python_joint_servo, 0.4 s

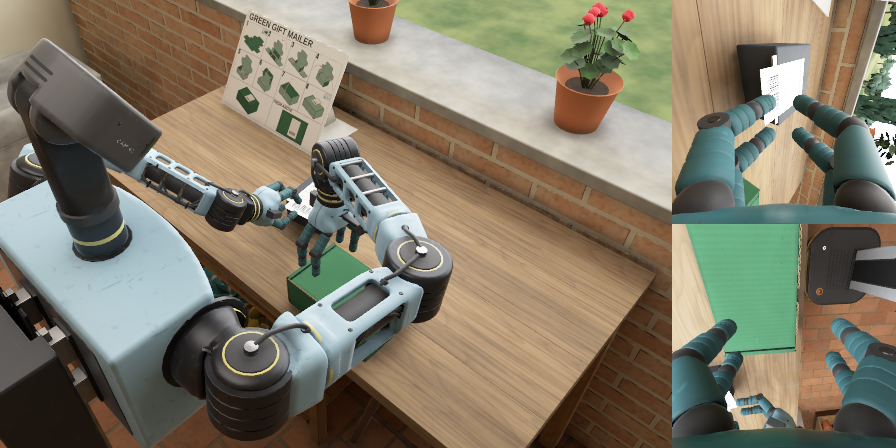R joints 82 9 -88 79 -93 91 70, 456 23 198, -10 0 -99, -99 1 10, 85, tips 19 -51 131, 19 51 131, -19 51 131, -19 -51 131. L joints 65 57 -104 111 -4 -60 -76, 556 250 122, 84 10 -54, 53 6 84, 15, tips 19 16 132, 19 -15 131, -19 -16 131, -19 16 131. Torso joints 800. Base. Camera -116 -549 1045, 52 50 -69, 69 -72 0
right.servo_j([1.423, 0.164, -1.538, 1.378, -1.622, 1.585, 1.224])
right.gripper.move(0.085)
right.move_thumb(0.019, -0.051, 0.131)
right.move_index(0.019, 0.051, 0.131)
right.move_middle(-0.019, 0.051, 0.131)
right.move_ring(-0.019, -0.051, 0.131)
left.servo_j([1.132, 0.994, -1.818, 1.938, -0.076, -1.046, -1.327])
left.gripper.move(0.015)
left.move_thumb(0.019, 0.016, 0.132)
left.move_index(0.019, -0.015, 0.131)
left.move_middle(-0.019, -0.016, 0.131)
left.move_ring(-0.019, 0.016, 0.131)
torso.move(0.800)
base.move(0.000, 0.000, 0.000)

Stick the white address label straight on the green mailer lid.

right.servo_j([1.423, 0.164, -1.539, 1.377, -1.622, 1.585, 1.223])
right.gripper.move(0.086)
right.move_thumb(0.019, -0.050, 0.131)
left.servo_j([1.007, 0.901, -1.832, 1.772, -0.341, -1.051, -1.142])
left.gripper.move(0.027)
left.move_thumb(0.019, 0.021, 0.131)
left.move_index(0.019, -0.022, 0.131)
left.move_middle(-0.019, -0.021, 0.131)
left.move_ring(-0.019, 0.021, 0.131)
